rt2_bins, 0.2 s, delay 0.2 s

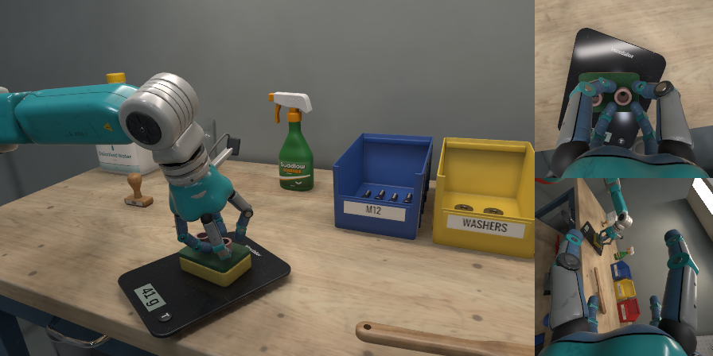R 361 -77 1192, -8 99 -7, 92 10 38, 126, tips 0 -73 123, 72 0 123, 0 72 123, -72 0 123. L 357 461 974, 28 18 -94, 95 -17 25, 33, tips 0 23 123, 23 0 123, 0 -24 123, -23 0 123. Camera 273 -27 1253, 29 89 -36, 94 -33 -6

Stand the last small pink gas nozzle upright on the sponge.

0 128 128 128 128 128 128 0 128 128 128 128 128 128 128 128 128 128 128 128 128 128 132 128 128 128 174 128 132 128 132 128 128 128 125 128 125 128 128
